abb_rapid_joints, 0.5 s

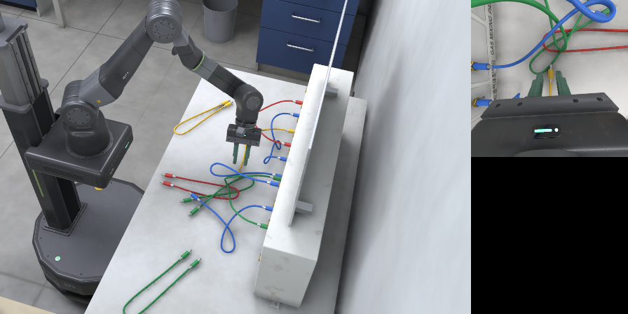R joints -20 48 83 -26 57 119, 601 46 877, 4 -38 -92, -99 -12 0, 26. Torso joints 430. Base. Camera 805 -1040 2190, -13 64 -76, 96 27 6
MoveAbsJ [-19.9,47.8,83.3,-26.4,57.3,119.2], vmax, fine, tool0;
g_MoveTo 25.6;
Set_torso [430.0];
Set_base [0.0,0.0,0.0];

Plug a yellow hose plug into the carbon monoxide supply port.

MoveAbsJ [-20.0,49.7,83.2,-25.9,56.2,122.4], vmax, fine, tool0;
Set_base [0.1,0.0,0.0];
